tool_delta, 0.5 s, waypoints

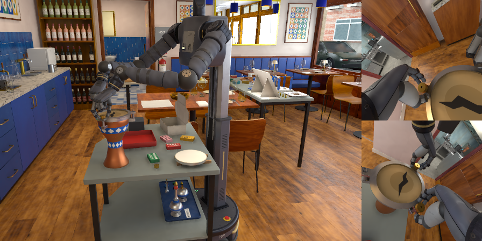R -421 371 1434, 0 100 0, -19 0 -98, 31, tips 15 23 124, 24 70 126, 6 69 125, -10 41 58, -22 41 52. L -369 370 1264, 0 100 0, 84 0 54, 29, tips 14 -25 124, 24 -68 125, 6 -69 125, -9 -40 58, -22 -40 52. Base. Camera 666, 0 30 95, 100 0 0

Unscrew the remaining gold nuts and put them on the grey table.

R501502500500500604501t500499500i500500499m500500500r500500505l501499505 L498499501500500604501t501501500i500499500m500500500r499501507l501501506 B500500500
